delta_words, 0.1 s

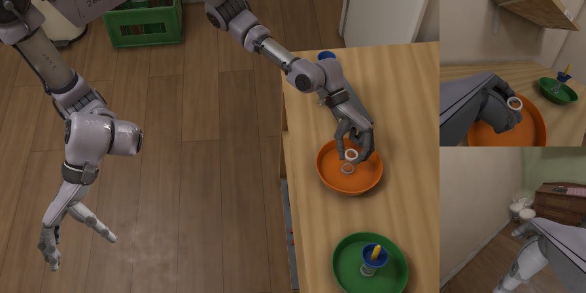R -328 839 353, 31 78 -54, -93 13 -34, 96, tips 15 -12 123, 26 105 124, 5 106 125, -16 106 122, -40 102 103. L 243 1059 672, -22 67 -71, -94 4 33, 22, tips 17 -30 123, 22 -66 125, 5 -68 125, -12 -43 56, -28 -40 51. Base. Camera 1132, -7 82 56, 100 8 0

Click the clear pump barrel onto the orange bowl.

R right 0 L right 3 up 6 near 1 tipaway 0 close 15t506457477i498525490m500524489r500500500l500500500 B500500500
